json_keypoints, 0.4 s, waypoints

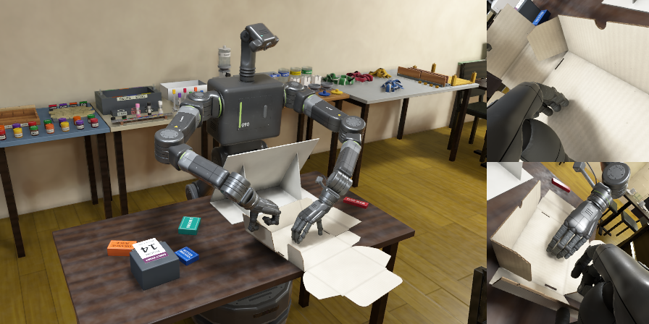R 537 -216 114, 0 9 -100, -3 100 9, 27, tips 16 18 106, 16 76 107, 6 44 75, -10 40 66, -21 39 60. L 513 -17 15, 6 -2 -100, 12 99 -1, 91, tips 17 7 124, 20 -99 125, 4 -99 124, -12 -99 122, -28 -99 105. Base. Camera 1576 -886 885, -80 45 -40, 48 88 3
{"right": {"points": [537.5, -227.1, 233.4, 537.8, -239.4, 111.7, 536.4, -192.7, 116.0], "thumb": [16.2, 17.8, 106.3], "index": [16.2, 75.9, 107.4], "middle": [6.2, 43.5, 74.7], "ring": [-10.3, 40.4, 65.9], "little": [-21.0, 39.4, 60.0]}, "left": {"points": [505.9, -15.1, 135.2, 520.3, 37.8, 14.9, 506.5, -72.3, 16.0], "thumb": [17.5, 7.4, 124.0], "index": [20.4, -98.8, 125.3], "middle": [3.6, -98.5, 124.3], "ring": [-12.5, -98.6, 121.6], "little": [-27.9, -99.0, 105.2]}, "base": [0.0, 0.0, 0.000]}

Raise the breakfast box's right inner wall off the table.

{"right": {"points": [523.8, -145.7, 247.4, 524.5, -166.2, 126.9, 523.2, -119.4, 128.1], "thumb": [16.1, 17.3, 106.7], "index": [16.0, 75.9, 107.4], "middle": [6.2, 43.5, 74.8], "ring": [-9.8, 40.3, 66.2], "little": [-20.6, 39.4, 60.1]}, "left": {"points": [503.4, -15.4, 116.8, 517.4, 40.0, -1.6, 503.5, -66.3, -4.4], "thumb": [15.4, 4.4, 124.5], "index": [21.0, -97.7, 125.7], "middle": [4.4, -98.6, 125.8], "ring": [-12.5, -98.8, 121.6], "little": [-27.4, -98.5, 105.6]}, "base": [-0.1, 0.1, 0.000]}
